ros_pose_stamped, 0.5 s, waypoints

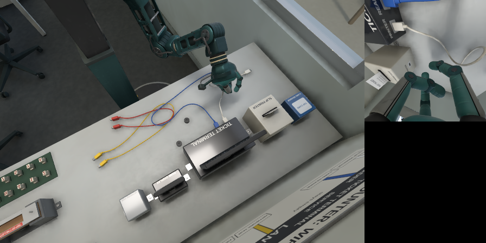R 269 -407 96, 28 -35 -89, 56 82 -14, 27, tips 0 29 107, 16 9 153, -15 9 152. Base. Camera -76 -677 798, 15 34 -93, 87 -50 -5
pose: {position: {x: 0.2689, y: -0.4067, z: 0.0961}, orientation: {x: 0.275, y: 0.934, z: -0.130, w: 0.190}}
gripper: {position: 0.0266}
thumb: {thumb_x: 0.0000, thumb_y: 0.0293, thumb_z: 0.1066}
index: {index_x: 0.0157, index_y: 0.0091, index_z: 0.1528}
middle: {middle_x: -0.0151, middle_y: 0.0087, middle_z: 0.1524}
base: {forward: 0.0000, left: 0.0000, turn_left: 0.000}

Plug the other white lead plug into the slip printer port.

pose: {position: {x: 0.2798, y: -0.3972, z: 0.0989}, orientation: {x: 0.444, y: 0.815, z: -0.033, w: 0.370}}
gripper: {position: 0.0263}
thumb: {thumb_x: 0.0000, thumb_y: 0.0291, thumb_z: 0.1058}
index: {index_x: 0.0156, index_y: 0.0090, index_z: 0.1529}
middle: {middle_x: -0.0152, middle_y: 0.0088, middle_z: 0.1524}
